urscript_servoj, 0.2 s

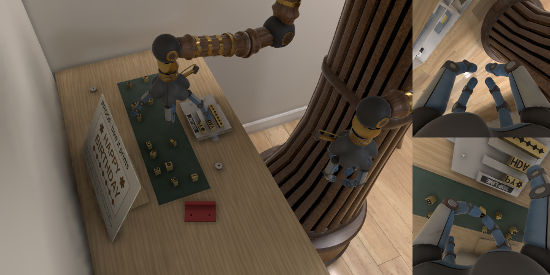R joints -29 5 24 103 -2 -107 -58, 563 -192 891, 1 0 -100, 47 88 0, 10, tips 0 -14 164, 125 0 172, 0 16 164, -130 0 170. L joints -5 -50 1 137 1 -87 94, 177 240 874, 0 0 -100, -1 -100 0, 34, tips 0 27 179, 27 0 179, 0 -27 178, -27 0 179. Torso joints 558. Base. Camera 826 638 1844, -27 -57 -78, -91 42 0
servoj([-0.5010, 0.0844, 0.4246, 1.7903, -0.0408, -1.8593, -1.0199]) # right
rq_move(242) # right
set_thumb([0.000, -0.014, 0.164]) # right
set_index([0.125, 0.000, 0.172]) # right
set_middle([0.000, 0.016, 0.164]) # right
set_ring([-0.130, 0.000, 0.170]) # right
servoj([-0.0866, -0.8721, 0.0230, 2.3994, 0.0195, -1.5248, 1.6334]) # left
rq_move(211) # left
set_thumb([0.000, 0.027, 0.179]) # left
set_index([0.027, 0.000, 0.179]) # left
set_middle([0.000, -0.027, 0.178]) # left
set_ring([-0.027, 0.000, 0.179]) # left
set_torso([0.558])
set_base([0.000, 0.000, 0.0000])

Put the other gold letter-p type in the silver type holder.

servoj([-0.5307, 0.0256, 0.4193, 1.8497, -0.0089, -1.8689, -0.6191]) # right
rq_move(255) # right
set_thumb([0.000, -0.002, 0.155]) # right
set_index([0.121, 0.000, 0.174]) # right
set_middle([0.000, -0.002, 0.151]) # right
set_ring([-0.125, 0.000, 0.173]) # right
rq_move(210) # left
set_middle([0.000, -0.027, 0.179]) # left
set_base([0.000, 0.000, 0.0003])
